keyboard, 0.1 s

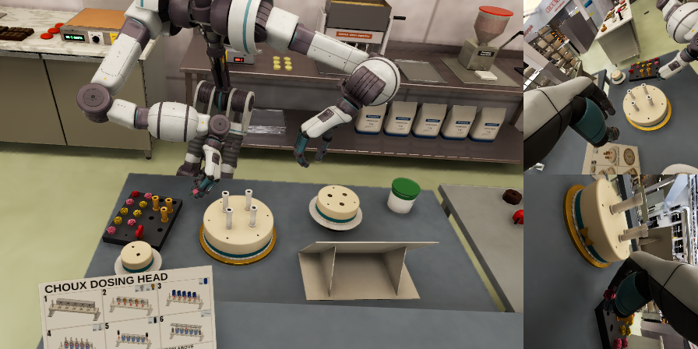R -171 948 1112, -57 80 -20, 34 0 -94, 7, tips 22 40 153, 24 80 154, 9 54 84. L 197 648 942, 0 100 0, 91 0 42, 28, tips 21 -34 153, 30 -82 155, 6 -82 155. Base. Camera 1021, 5 61 79, 100 -8 0

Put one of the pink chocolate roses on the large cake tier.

R> d2 r7 s7 i2 l4 x7 L> x1
